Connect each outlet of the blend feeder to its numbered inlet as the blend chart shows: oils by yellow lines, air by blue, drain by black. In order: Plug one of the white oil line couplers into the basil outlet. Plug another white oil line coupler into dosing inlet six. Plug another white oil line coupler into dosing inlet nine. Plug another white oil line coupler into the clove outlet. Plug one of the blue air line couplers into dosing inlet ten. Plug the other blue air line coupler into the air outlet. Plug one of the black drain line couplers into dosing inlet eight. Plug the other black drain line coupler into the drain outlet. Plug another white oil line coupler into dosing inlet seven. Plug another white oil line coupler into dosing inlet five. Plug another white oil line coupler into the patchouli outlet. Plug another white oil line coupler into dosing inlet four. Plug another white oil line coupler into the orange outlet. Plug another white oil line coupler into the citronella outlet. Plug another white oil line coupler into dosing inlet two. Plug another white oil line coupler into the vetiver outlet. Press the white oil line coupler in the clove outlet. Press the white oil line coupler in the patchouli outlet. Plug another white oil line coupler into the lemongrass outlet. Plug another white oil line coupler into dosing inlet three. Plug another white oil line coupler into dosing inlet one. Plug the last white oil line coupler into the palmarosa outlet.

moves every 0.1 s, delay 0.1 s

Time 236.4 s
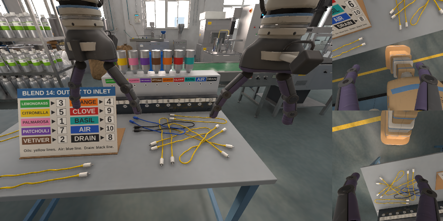C531 R544541314500600500401500517126t500426646i500574647e552486257 L465538319500600500599500483126t500575646i500426647e437479270 E510530

R500499498 L500499498
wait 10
Re505498499
Rt500503500i500497500
R501496499t500512500i500488500e504497496
R501492499e501497495
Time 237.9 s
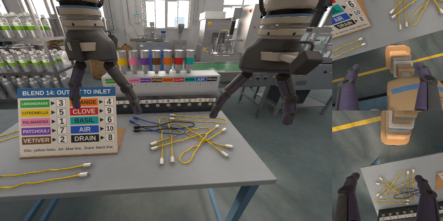C531 R543541314500600500401500517126t500426646i500573647e554486257 L465538319500600500599500483126t500575646i500426647e437479270 E510530

R502491498501500500500t500510499i500489499e503495492
R500492497t500507499i500490499e508493490
R500494497501500501500t500506500i500489500e508494493
Rt500505500i500488500e504498498
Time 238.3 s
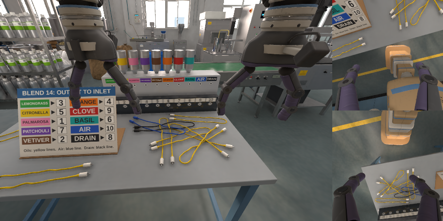C531 R544538314501600500401501517101t500440646i500558647e555483252 L465538319500600500599500483126t500575646i500426647e437479269 E510530

Rt500506500i500487498
Rt500507500i500488494
Rt500508500i500487488
Rt500508500i500488486
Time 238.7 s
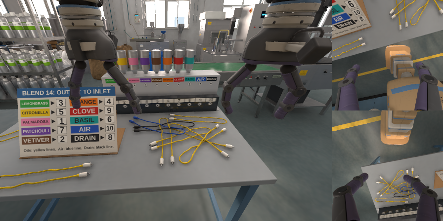C531 R544537314500600500401500517078t500448646i500543644e556482251 L465538319500600500599500483126t500575646i500426647e437479269 E510530

Rt500508497i500489490
Rt500508493i500490495
Rt500509490i500490499
Rt500512487i500494499
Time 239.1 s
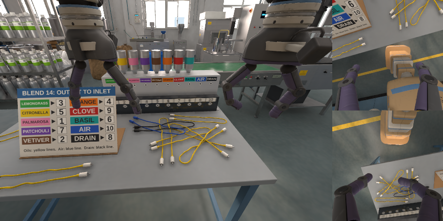C531 R544537314500600501401500517054t500458643i500529631e556482251 L465538319500600500599500483126t500575646i500426647e437479269 E510530

R500496498t500511490i500495499 L500497499e501497501
R500491498t500508494e499494501 L500492499e500492498
R500486498501500500500t500506498e499489500 L500487498e500487497
R500481497t500505500e499484499 L500482498e500483497
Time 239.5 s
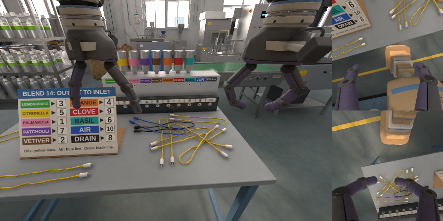C531 R544537314500600500401500517033t500471630i500522630e556482251 L465538320500600500599500483126t500575646i500426647e437479269 E510530

R500476496501500500500t500506500e498480499 L501478498e501479497
R500471496e496478498 L500474498e503477496
R500468496501500500500e496477496 L500470499e506477494
R500469497e498477497 L500471499e505477495
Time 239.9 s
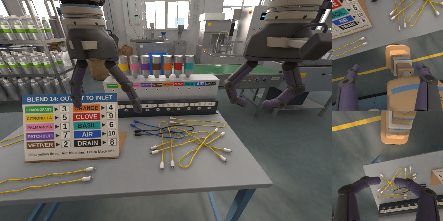C531 R544535314500600502401499517026t500478630i500521630e556482251 L465537320500600500599500483126t500575646i500426647e437478267 E510530

R500474497501500500500e499478499 L500476499e501478499
R500475498e499478500 L500478499e499478500
R500474498501500499500e499478499 L500476499e501478500
R500473497e499477499 L500475498e501478500
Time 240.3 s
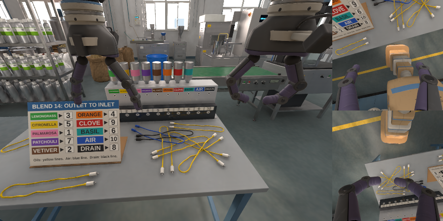C531 R544534314500600503401499517026t500479630i500521630e556481250 L465536321500600500599500483126t500575646i500426647e438478266 E510530

R500473497e499477499 L500475498e501478501
R500474497e500478500 L500477499e501479502
R500474498500500500500e499478500 L501476499e502478502
R500475498e499478501 L501476499e502478501
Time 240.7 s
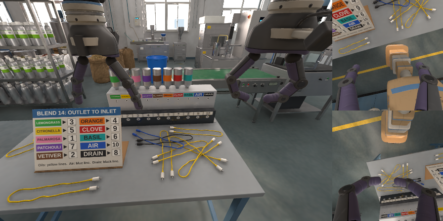C531 R544533314500600504401500517026t500479630i500521630e555481250 L465536322500600500599500483126t500575646i500426647e439478267 E510530

R500474498e499478501 L500475498e501478501
R500473497e500477500 L500474498e503478502
R500474497500500500500e500478500 L500476498e502479502
R501475498e499478500 L501476499e503479502
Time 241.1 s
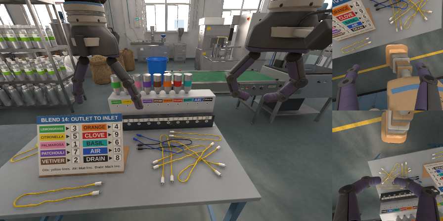C531 R544532314500600505401499517026t500479630i500521630e555481250 L465536322500600500599500483126t500575646i500426647e439478267 E510530

R501475499e499478501 L500476499e503479502
R500475499e499478501 L500476499e501478502
R500475498500500499500e499478501 L500476498e501478501
R500475498e499478501 L500476498e501478501
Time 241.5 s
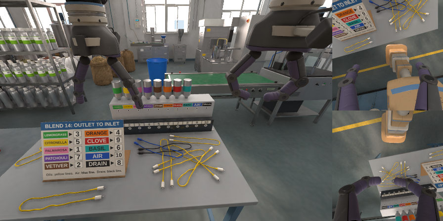C531 R544532314500600505401499517026t500479630i500521630e555481250 L465536323500600500599500483126t500575646i500426647e439478268 E510530

R500475498e499478501 L500476498e501478501
R500477498500500500500e500478503 L500479498e498477501
R501483498e503480503 L500483499e496479503
R501488498e502486503 L500487499e498486503
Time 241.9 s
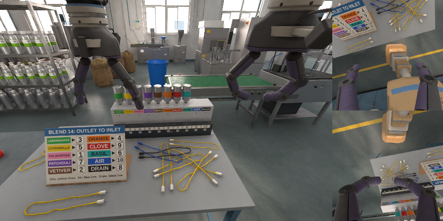C531 R544532314501600505401500517026t500479630i500521630e555481250 L465537323500600500599500483126t500575646i500426647e439478268 E510530

R500492498e500493502 L501492499e500493503
hold
hold
hold
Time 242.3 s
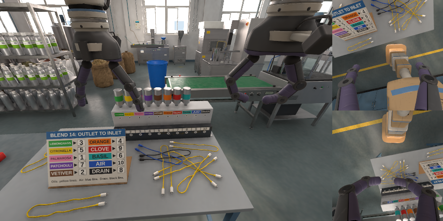C531 R544533314501600505401500517026t500479630i500521630e556481250 L465538323500600500599500483126t500575646i500426647e438478268 E510530

B500500502
B502498507
B504496515
B507495524
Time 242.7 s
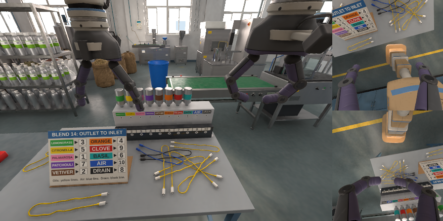C531 R544533314501600505401500517026t500479630i500521630e556481250 L465538323500600500599500483126t500575646i500426647e438478269 E510530

B510493532
B512491540
B514489549
B516488557
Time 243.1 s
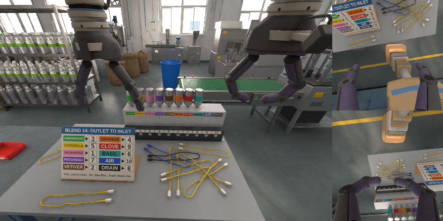C531 R544533315501600505401500517026t500479630i500521630e556481248 L465538323500600500599500483126t500575646i500426647e438478269 E510530

L500498497 B518486564
B520485568
R501499499 B522485572
B523484577
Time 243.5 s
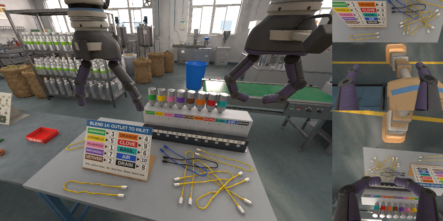C531 R544533315501600505401500517026t500479630i500521630e555481248 L465538323500600500599500483126t500575646i500426647e438478269 E510530

B523483580
B525482585
B525482586
B526482586
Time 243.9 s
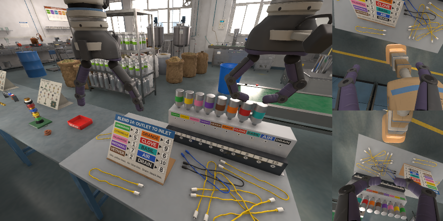C531 R544533314501600505401500517026t500479630i500521630e555481247 L465538323500600500599500483126t500575646i500426647e438478269 E510530

B526482586
B524483583
B524483582
B523483578
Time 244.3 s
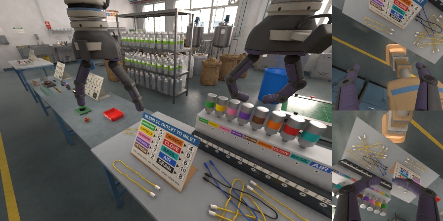C531 R544533314501600505401500517026t500479630i500521630e555481247 L465538323500600500599500483126t500575646i500426647e437478269 E510530

B522484576
B520485570
B519486564
B517487557
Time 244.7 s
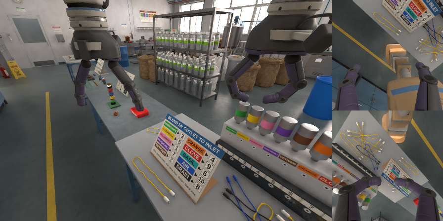C531 R544533314501600505401500517026t500479630i500521630e555481247 L465538323500600500599500483126t500575646i500426647e437478269 E510530

B515489550
B512491543
B510492536
B507494526
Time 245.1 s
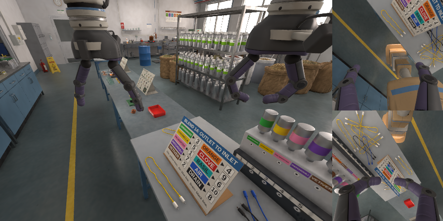C531 R544533314501600505401500517026t500479630i500521630e555481248 L465538323500600500599500483126t500575646i500426647e437478268 E510530

B505496517
B503498509
hold
hold
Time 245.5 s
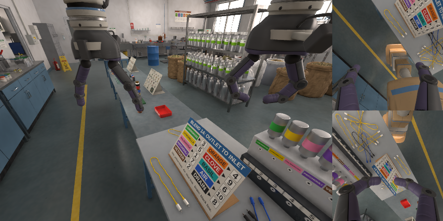C531 R544533314501600505401500517026t500479630i500521630e556481249 L465538323500600500599500483126t500575646i500426647e437478268 E510530

hold
E496501
E479508
E449520
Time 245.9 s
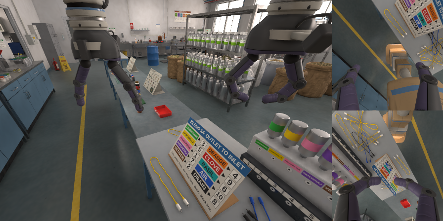C531 R543533315501600505401500516026t500479630i500521630e556481250 L464538323500600500599500484126t500575646i500426647e437478268 E509531

E414534
E383546
E365553
E362555
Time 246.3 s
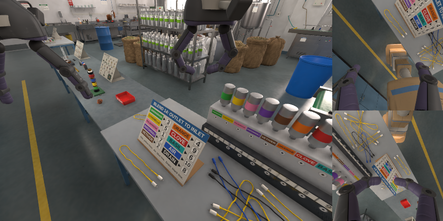C539 R511530326499600505402500480026t500479630i500521630e545478270 L434535306500600500598500520126t500575646i500426647e428475245 E489539

E374550
E399540
E435526
hold
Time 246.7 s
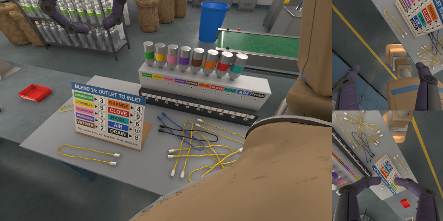C551 R462527321496600504424500435026t500479630i500521630e520474289 L405531266500600500576500565126t500575646i500426647e430471210 E459550

hold
hold
hold
hold
hold
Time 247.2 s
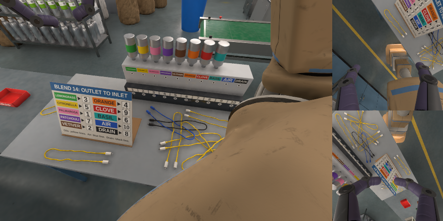C553 R456526319496600504430500429026t500479630i500521630e515474291 L403531259500600500570500571126t500575646i500426647e432471205 E455552

hold
R501501500
R500505504499499500500
R499513510497497500500
R497522516495495501500
R496532521494493502500
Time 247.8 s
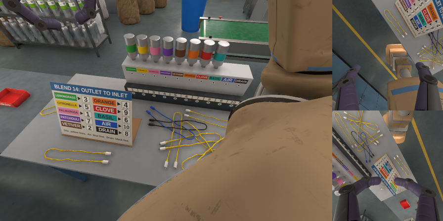C553 R455529321496600501431499428026t500479630i500521630e515474295 L403531260500600500570500571126t500575646i500426647e432471206 E455552

R496541524493492503500
R496551526492492505500
R496560527491492507500
R497567526490493509500
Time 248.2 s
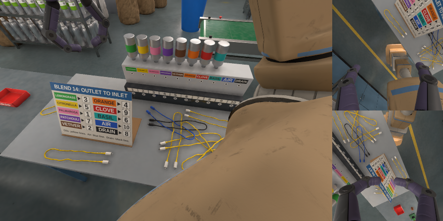C553 R452546330493599490439488421026t500479630i500521630e515480312 L403531259500600500571500571126t500575646i500426647e432471205 E455552

R500573524490495510500e511547563
R504579522491498512500e517557563
R509581521493501513500e526564558
R516581520495505513500e534568549
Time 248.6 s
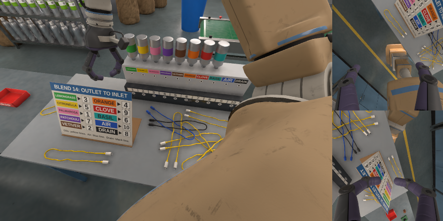C553 R451577340482595475448469420026t500479630i500521630e520498338 L403531259500600500571500571126t500575646i500426647e432471205 E455552

R524581520498509512500e542570540
R533578521501513511500e550569529
R544573523504516508500e556563518
R555569525507518505500e560556508
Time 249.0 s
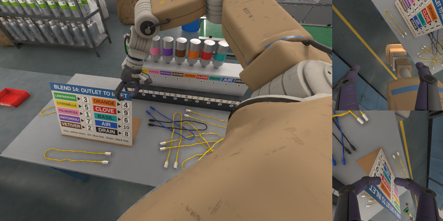C553 R460611349464590474446457428026t500479630i500521630e536526354 L403531259500600500571500571126t500575646i500426647e432471204 E455552

R564560525509518501500e560546498
R573553525512518497500e559536491
R577542524513517494500e554525486
R578532521513516491500e550515483
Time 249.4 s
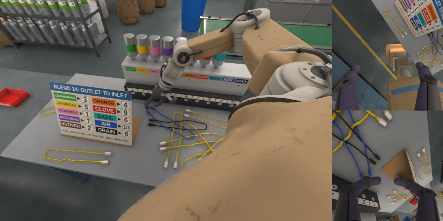C553 R485637360458591495430464439026t500479630i500521630e562545354 L403531259500600500571500571126t500575646i500426647e432471204 E455552

R577523518513514489500e544508482
R573515515513511489500e537503482
R563507511511509489500
R550502508509507491500
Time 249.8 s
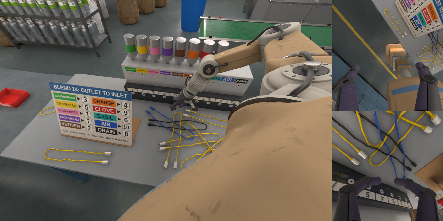C553 R517649370472594519415485449025t500479630i500521630e581549347 L403531259500600500570500571126t500575646i500426647e431471205 E455552

R538500505507505493500
R522499502504503495500
R510498500
hold
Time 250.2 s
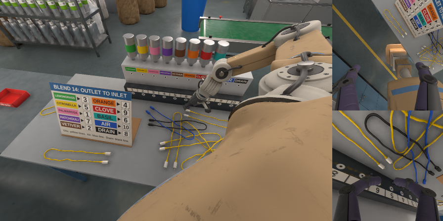C553 R534649373484594530411499455025t500479630i500521630e588547343 L403531259500600500570500571126t500575646i500426647e431471205 E455552

hold
R500499499
R500500500 L501499499
R499510512502499501500 L512501510504505500500
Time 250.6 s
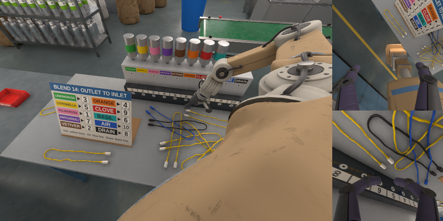C553 R535650373485594530410500456025t500479630i500521630e588547343 L403531259500600500570500571126t500575646i500426647e431471205 E455552

R497524528504499502500 L527503525508511499500e483505502
R496536534505499502500 L536504533511515498500e478507505
R496540529505499502500 L536504536511516498500
R498527517 L536504535511516498500
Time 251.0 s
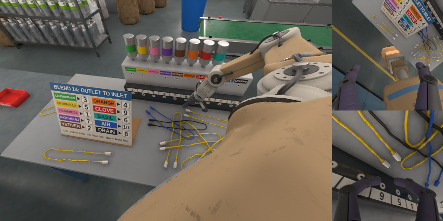C553 R534661385483592534411500455025t500479630i500521630e582553346 L414533271502599510581492558126t500575646i500426647e426473206 E455552

R500511505 L538504535512516498500
L538504534513516498500
L538504535513516498500
R499498499 L537504536512516498500
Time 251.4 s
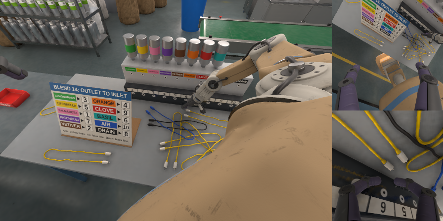C553 R533667387482591536411500454025t500479630i500521630e578557347 L430535287508597525592483536126t500575646i500426647e422476209 E455552

L537505537512516498500
L536505536512516498500
L536505536512516498500
L537505536512516498500
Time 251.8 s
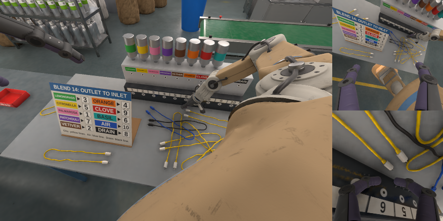C553 R533667387482591536411500454025t500479630i500521630e578558346 L445537303517592536597477511126t500575646i500426647e422480217 E455552

L536505536512516498500
L537505536513516498500
L535505535512515498500
L525503524509511498500
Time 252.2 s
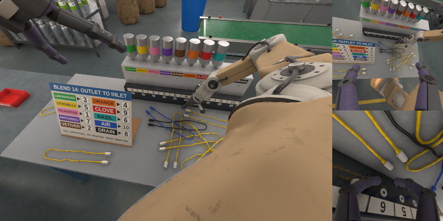C553 R533667387482591536411500454025t500479630i500521630e578558346 L461539319528584545596475486126t500575646i500426647e425485228 E455552

hold
L501499500
L499499497501500500500
hold
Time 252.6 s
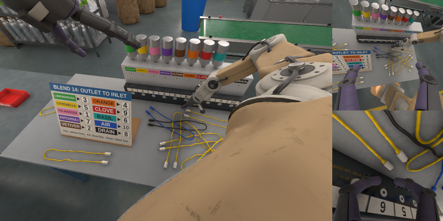C553 R533667387482591536411500454025t500479630i500521630e578557346 L465540324533582548594475478126t500575646i500426647e427488232 E455552

hold
hold
R500497498 L500498497
hold
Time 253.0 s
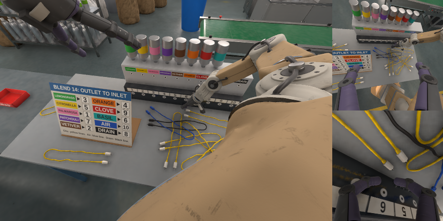C553 R533667387482591536411500454025t500479630i500521630e578558346 L465540324533582548594475478126t500575646i500426647e427488232 E455552

hold
hold
hold
R500516498500499500500
R499532497500498500500
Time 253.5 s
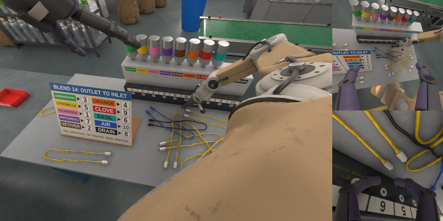C553 R533666387482591536411500454025t500479630i500521630e578557346 L465540324533581548594475478126t500575646i500426647e427488232 E455552

R499530497
R500518498
R501509498
R501504498
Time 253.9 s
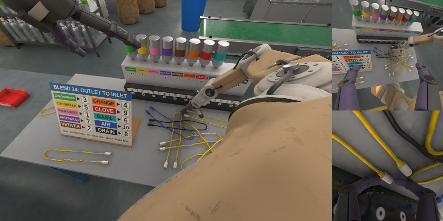C553 R533678387481591536412500453025t500479630i500521630e572565346 L465540324533582548594475478126t500575646i500426647e427488232 E455552

Rt500498500
Rt500501500i500496499
Rt500504498i500492497
Rt500508497i500487494
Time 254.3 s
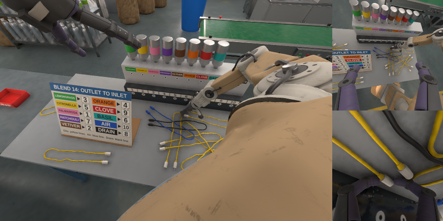C553 R533679387481591536412500453025t500478629i500520629e572566346 L465540324533581548594475478126t500575646i500426647e427488232 E455552

Rt500513494i500480489
R500499498t500515492i500478486
Rt500510496i500485492
Rt500508498i500486494
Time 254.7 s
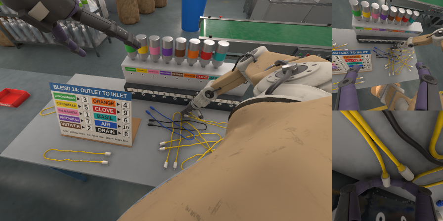C553 R533679387481591536412500453011t500485626i500512627e571566346 L465540324533582548594475478126t500575646i500426647e427488232 E455552

Rt500504501i500491497
Rt500506499i500488494
Rt500509496i500485491
Rt500511494i500482489
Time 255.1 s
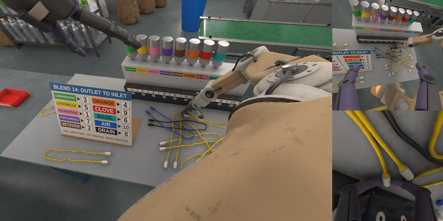C553 R533679387481591536412500453011t500485628i500512628e572566346 L465540324533581548594475478126t500575646i500426647e427488232 E455552

Rt500513493i500480486
Rt500514492i500478484
Rt500515492i500476483
hold
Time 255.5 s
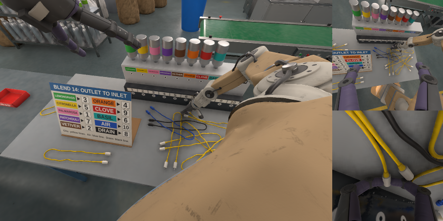C553 R533679387481591536412500453010t500486627i500512628e572566346 L465540324533581548594475478126t500575646i500426647e427488232 E455552

Rt500516492i500474482
hold
hold
hold
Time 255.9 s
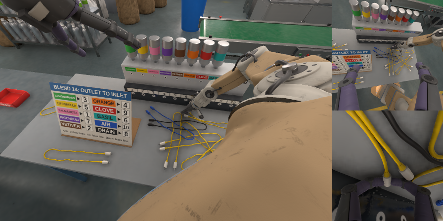C553 R533679387481591536412500453009t500486627i500512629e572566346 L465540324533581548594475478126t500575646i500426647e427488232 E455552

hold
R500498499
hold
Ri500473479
hold
